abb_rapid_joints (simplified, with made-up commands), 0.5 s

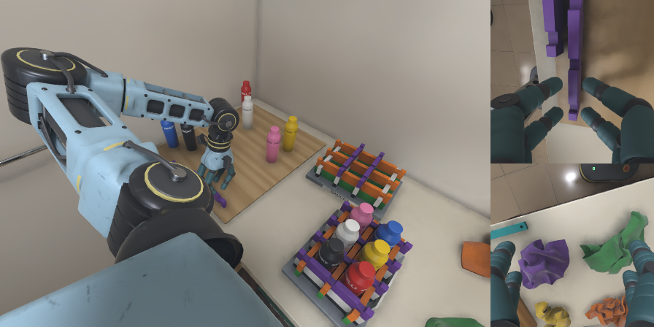R joints -8 126 23 119 -53 83 127, 379 -285 1163, 0 0 -100, 0 100 0, 112, tips 19 -66 131, 19 66 131, -19 66 131, -19 -66 131. L joints 59 120 -85 124 -85 75 18, 207 484 948, -20 -5 -98, 95 24 -21, 19, tips 19 18 131, 19 -18 131, -19 -18 131, -19 18 131. Torso joints 751. Base. Head 62 45. Camera 90 73 1454, 33 62 -71, 88 -47 0
T_ROB_R: MoveAbsJ [-8.4,126.4,23.3,118.9,-52.6,82.7,126.9], v10, fine, tool0;
T_ROB_R: g_MoveTo 111.7;
T_ROB_R: Set_thumb [18.6,-65.8,131.2];
T_ROB_R: Set_index [18.6,65.7,131.2];
T_ROB_R: Set_middle [-18.6,65.7,131.2];
T_ROB_R: Set_ring [-18.6,-65.7,131.2];
T_ROB_L: MoveAbsJ [59.4,119.6,-84.7,123.7,-85.5,75.4,17.7], v10, fine, tool0;
T_ROB_L: g_MoveTo 19.3;
T_ROB_L: Set_thumb [18.6,18.0,131.2];
T_ROB_L: Set_index [18.6,-17.5,131.3];
T_ROB_L: Set_middle [-18.6,-17.7,131.2];
T_ROB_L: Set_ring [-18.6,17.6,131.1];
Set_torso [750.8];
Set_base [0.0,0.0,0.0];
Set_head [62.0,45.0];

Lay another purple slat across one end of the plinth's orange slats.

T_ROB_L: MoveAbsJ [57.8,118.0,-88.1,122.7,-87.7,70.9,18.1], v50, fine, tool0;
T_ROB_L: g_MoveTo 19.4;
T_ROB_L: Set_thumb [18.7,18.6,131.1];
T_ROB_L: Set_index [18.6,-18.3,131.2];
T_ROB_L: Set_middle [-18.6,-18.1,131.3];
T_ROB_L: Set_ring [-18.6,18.0,131.2];
Set_base [-0.1,0.2,0.0];
